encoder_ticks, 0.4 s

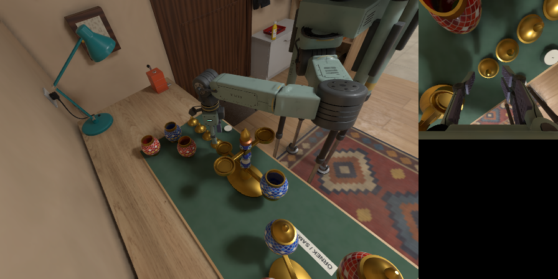R joints -41 103 89 119 79 85 -30, 627 -137 78, 1 0 -100, -74 -67 -1, 54. Torso joints 611. Base. Camera 926 312 664, -34 -57 -75, -76 63 -14
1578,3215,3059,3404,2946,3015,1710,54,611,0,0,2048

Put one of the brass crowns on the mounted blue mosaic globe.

1580,3202,3083,3409,2970,2999,1706,27,611,0,0,2048
